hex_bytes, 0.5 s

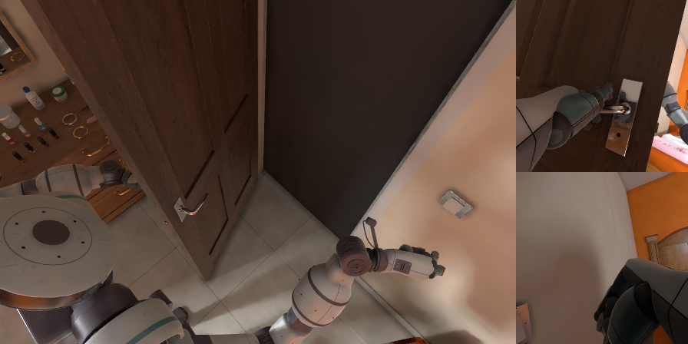R 502 1002 281, 76 56 33, 62 -47 -63, 0, tips 30 54 100, 26 60 154, 8 55 93. L -366 1263 568, 60 47 -65, -79 47 -39, 0, tips 83 -118 99, 33 -100 129, 7 -105 138. Camera 2215, 0 87 49, 100 0 0

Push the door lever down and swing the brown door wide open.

8027FE800801800800FFF80080080080080080080080080067CA701A87C67E38CBFFF8008008008008008008087FE7EE
